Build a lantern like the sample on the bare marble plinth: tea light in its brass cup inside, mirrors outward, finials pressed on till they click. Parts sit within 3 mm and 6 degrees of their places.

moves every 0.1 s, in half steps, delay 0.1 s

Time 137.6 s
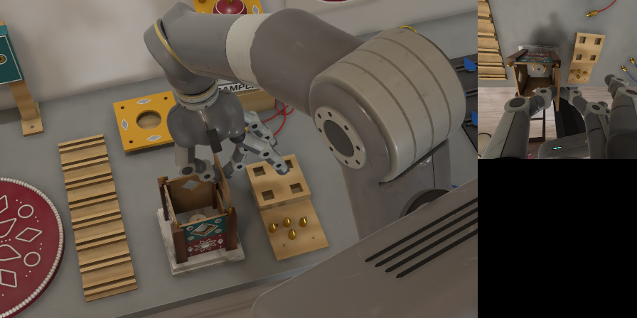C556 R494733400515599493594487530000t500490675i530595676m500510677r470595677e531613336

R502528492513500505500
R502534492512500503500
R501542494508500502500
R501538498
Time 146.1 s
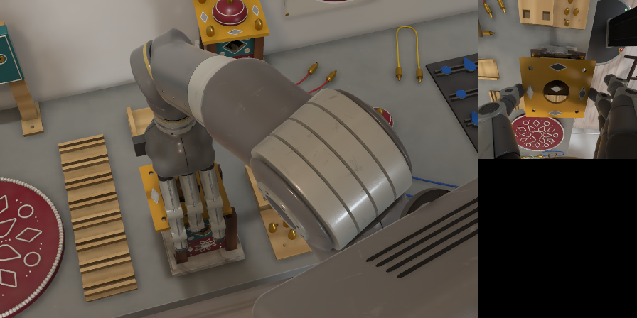C556 R481736395502600498529498404117t500427676i530595676m500568678r470595676e518615321

R516506505498502499500e486508496
R510508503e484508495
R503510502e481508493
R500510500e481510493
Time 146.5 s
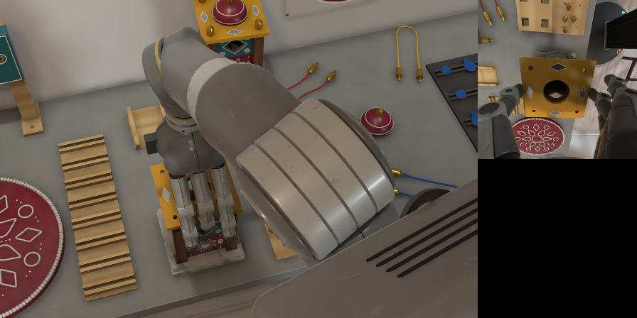C556 R484738396502600498529497404117t500427676i530595676m500568678r470595676e514617320

R500510500e481510493
R500512500e480510495
R500512500e480510495
R500512500e481510493
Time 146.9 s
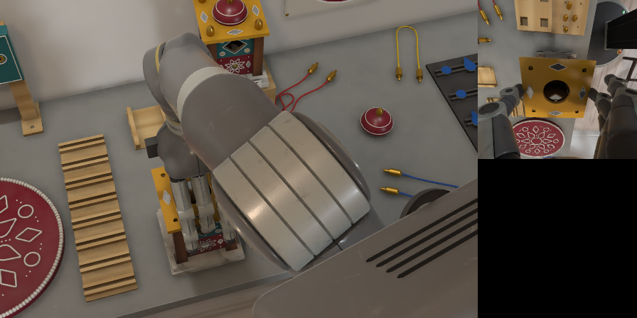C556 R484741396502600497528497404117t500427676i530595676m500568678r470595676e510619318

R500510500e482510494
hold
hold
hold
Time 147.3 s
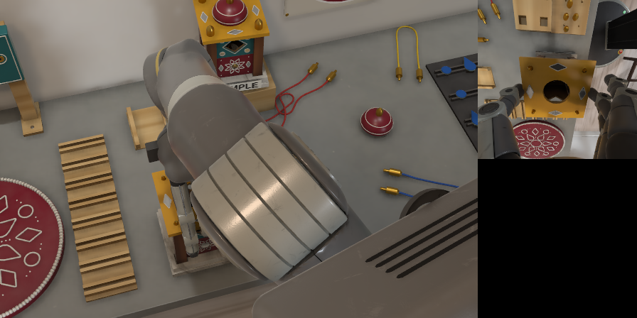C556 R484742396502600498528497404117t500427676i530595676m500568678r470595676e507620317

R500502500t500519502m500470500e493504496
R500504500t500506501m500490501e488508493
Rt500499500m500501500e491506495
Rt500498500m500502500
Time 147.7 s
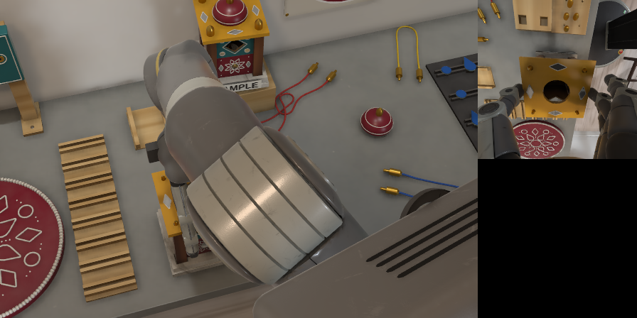C556 R484743396502600498529497404119t500426676i530595676m500568678r470595676e506622316

Rt500497500m500503500
Rt500496500m500503500
Rt500493500i500515492m500509500r500515492
Rt500495500i500517491m500507500r500517491
